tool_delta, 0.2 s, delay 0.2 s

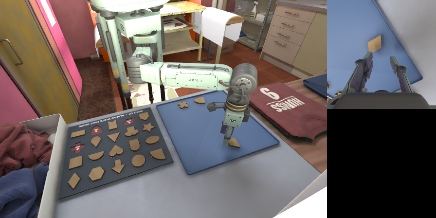R 210 497 414, -1 100 1, -34 0 -94, 46. Base. Camera 558, -3 65 76, 100 5 0

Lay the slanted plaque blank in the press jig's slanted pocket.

R531479515499501497500 B500500500
